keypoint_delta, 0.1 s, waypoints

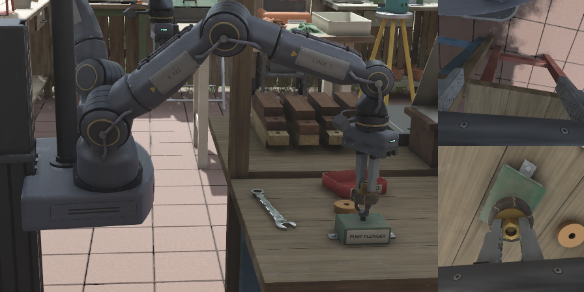R 318 507 1413, 0 100 0, -63 0 78, 18. L -149 364 1928, 0 100 0, -20 0 98, 110. Base. Camera 629, 1 29 96, 100 -2 0

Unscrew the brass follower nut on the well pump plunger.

R500501500495499526504499475 L499500500501500500501500500 B499500500
